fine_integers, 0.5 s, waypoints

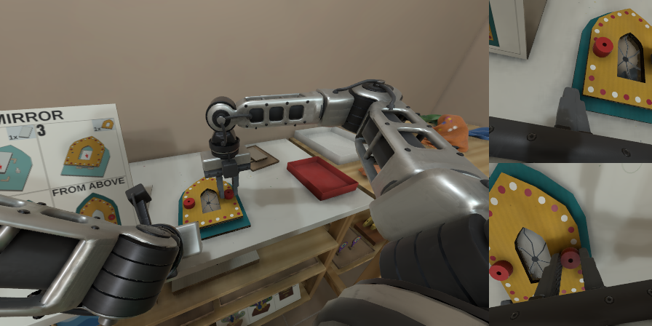R 409 -218 44, 0 0 -100, -30 -96 1, 26. L 371 -62 23, 64 -21 -74, -31 -95 0, 0. Base. Head -37 32. Camera 112 -53 343, 68 -51 -53, -60 -80 0
40896,-21849,4440,31012,-4680,-31,2627,37139,-6158,2315,27951,-4369,10760,0,0,0,0,-6374,5534

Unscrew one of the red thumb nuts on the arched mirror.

40896,-21849,4440,30182,8478,4,3827,37109,-6121,2123,28052,-4269,10658,0,58,7,4,-6364,5533
